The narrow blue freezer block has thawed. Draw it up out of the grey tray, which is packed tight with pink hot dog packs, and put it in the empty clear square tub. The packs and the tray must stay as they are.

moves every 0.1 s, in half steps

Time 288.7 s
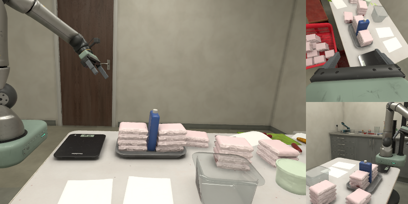C513 R438527490564570468481475405110e354452439

hold
R508504491501498498500
R524508478502496494500
R542512458504496491500
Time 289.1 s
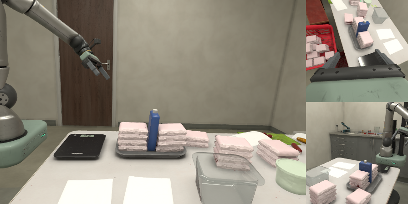C513 R441528487567568470482476405110e353452438

R558518445505494489500
R566522436505492489500
R569526436504490491500
R569528436504490493500
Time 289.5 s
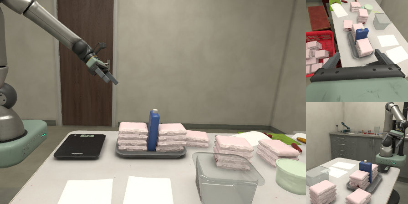C513 R456533473573564477486481403110e352452436

R570528438508492496500
R570530441508492498500
R569532443507490500500
R571534444509490501500
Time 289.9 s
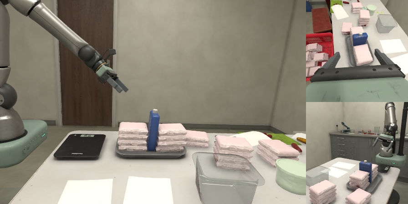C513 R470540462575565485492486401110e358452437

R573536448511488502500
R573542455512486503500
R573548462513484506500
R564546475512484508500
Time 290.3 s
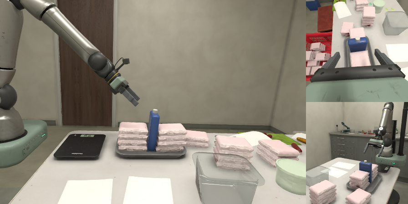C513 R487550451573569500504496400110e372454440

R548538489510486507500
R527522499507490504500
R513508499
hold
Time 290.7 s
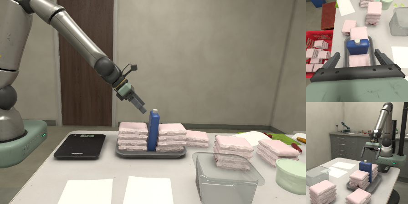C513 R493555450570571507510500400110e381456441

hold
R502500501e501500510
R512508501e513506521
R526520501e530514527
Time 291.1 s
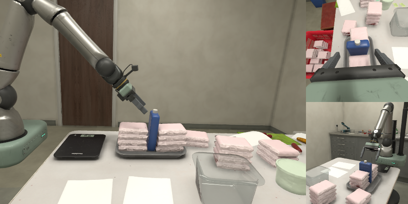C513 R494556450570571507510500400110e382457443

R542534499e549524538
R550542500501498498500e562532544
R553546504
R548544503
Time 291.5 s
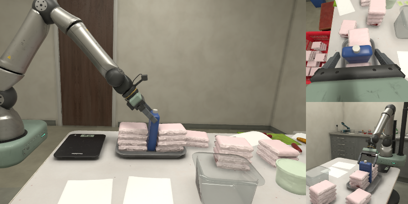C513 R504564450571570508511501401110e394463451

R537536505
R525524502
R512512501
hold
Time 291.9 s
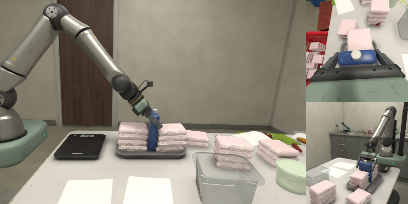C513 R510570451571570508511500401110e402468456

R500498500
R500498500500500500460
R500500500500500500460
R500500500500500500460
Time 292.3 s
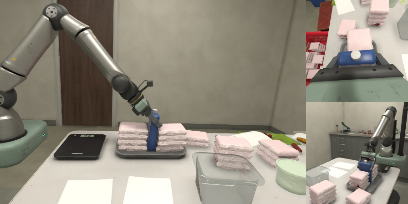C513 R510570451571570508511500401092e401468456

R500500500500500500490
R500500500500500500490
R500500500500500500490
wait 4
R500482500
R502464501
R501454498
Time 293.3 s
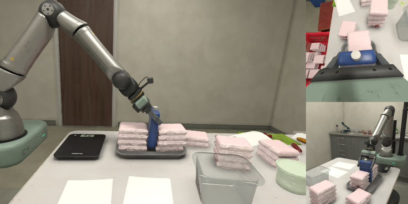C513 R510566451570571508511500401092e400466452

R503454499
R502456501e479486488
R502454501
R502444504
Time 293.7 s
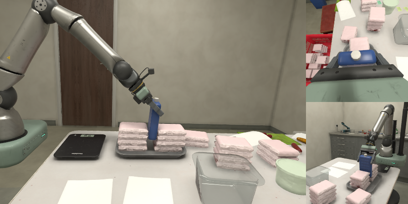C513 R510556451571570508511500401092e395463449

R501432498
R501424498
R506424494
R520424477498500499500
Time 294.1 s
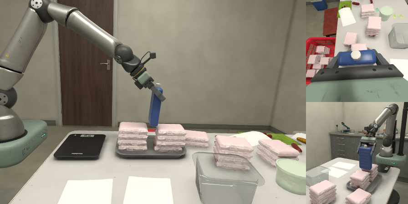C513 R511540450570571508511500401092e388461456

R534432453
R548456431499500497500
R558480416
R563492409501500496500
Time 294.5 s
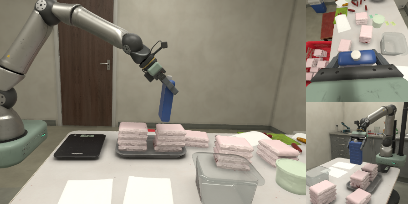C513 R521532437571570508511500401092e395464454

R561496408
R561498408
R563498409499500497500
R561498411501500496500
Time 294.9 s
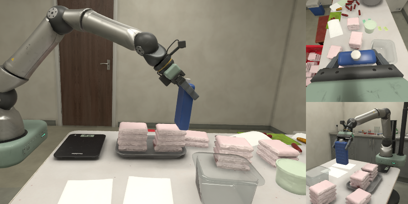C513 R535532417572569508511500401092e410472446

R560496410501500496500
R560496410501500496500
R561498411
R561500411501500496500
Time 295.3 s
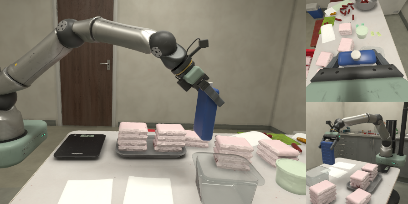C513 R550532395574567509511500401092e425485433

R560506413
R552512422
R543522439
R527526463499500497500
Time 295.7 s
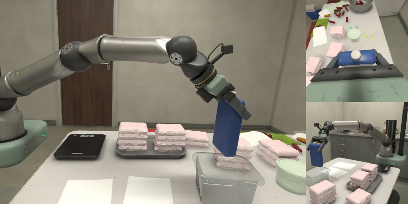C513 R561536379575566509511500401092e436505416

R514524483
R505512496
hold
hold
hold
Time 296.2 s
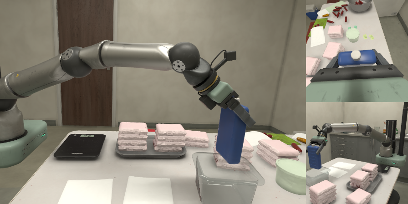C513 R562539378575565509511500401092e437509413

R499512502
R498532499
R500552500
R500564500
